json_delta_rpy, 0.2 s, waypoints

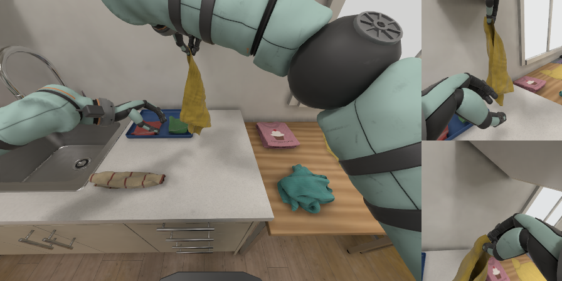R 600 61 1282, 50 0 -87, 66 -65 38, 0, tips 14 38 103, 18 47 105, 4 47 104. L 484 152 1121, 1 -66 -75, -95 24 -22, 27, tips 12 -20 104, 18 -59 105, 3 -59 105. Base. Head 0 35. Camera 152 2 1365, 73 0 -68, 0 -100 0

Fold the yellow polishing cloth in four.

{"right": {"position": {"x": 1.0, "y": 0.3, "z": -0.5}, "thumb": {"thumb_x": 0.7, "thumb_y": 9.9, "thumb_z": -4.1}, "index": {"index_x": -0.6, "index_y": -8.0, "index_z": -3.4}, "middle": {"middle_x": 0.2, "middle_y": -2.8, "middle_z": -1.3}}, "left": {"position": {"x": 22.4, "y": 3.0, "z": -1.8}, "rotation": {"roll": -6.5, "pitch": 4.4, "yaw": 2.3}, "grip": 0.36, "thumb": {"thumb_x": 0.5, "thumb_y": 0.6, "thumb_z": 0.0}, "index": {"index_x": 0.0, "index_y": -1.0, "index_z": 0.0}, "middle": {"middle_x": 0.0, "middle_y": -0.9, "middle_z": 0.0}}, "base": {"forward": 0.0, "left": -0.2, "turn_left": 0.0}}
